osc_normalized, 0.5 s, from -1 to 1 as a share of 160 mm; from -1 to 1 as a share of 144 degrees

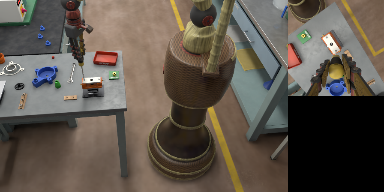R 619 198 1125, 0 1 -100, 34 94 1, 31. Base. Camera 232 1213 1974, 5 -67 -74, -100 -9 2

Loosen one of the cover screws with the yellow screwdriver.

[0.008, -0.025, 0.001, -0.008, -0.004, 0.425, 1.00, 0.000, 0.000, 0.000]
